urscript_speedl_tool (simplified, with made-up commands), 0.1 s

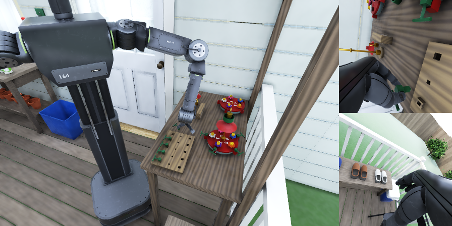R -570 268 229, 0 100 0, 58 0 -82, 81, tips 13 -10 103, 18 89 104, 3 90 105, -11 90 102, -24 88 86. L 58 700 756, -47 86 20, -57 -13 -81, 3, tips 13 -27 104, 14 -49 106, 6 -37 56, -8 -34 50, -18 -33 45. Base. Camera 774, 0 62 78, 100 0 0

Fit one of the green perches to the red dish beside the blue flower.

right: speedl(in_tool([0.000, 0.005, 0.001, 0.00, 0.00, 0.00]), a=5)
right: rq_move(0)
right: set_thumb([0.000, 0.000, 0.000])
right: set_index([0.000, 0.000, 0.000])
right: set_middle([0.000, 0.000, 0.000])
right: set_ring([0.000, 0.000, 0.000])
right: set_little([0.000, 0.000, 0.000])
left: speedl(in_tool([0.062, -0.126, -0.097, 0.61, -0.15, 1.09]), a=5)
left: rq_move(255)
left: set_thumb([0.000, 0.000, 0.000])
left: set_index([0.000, 0.000, 0.000])
left: set_middle([0.000, 0.000, 0.000])
left: set_ring([0.000, 0.001, -0.009])
left: set_little([0.000, 0.000, 0.000])
set_base([0.000, 0.000, 0.00])
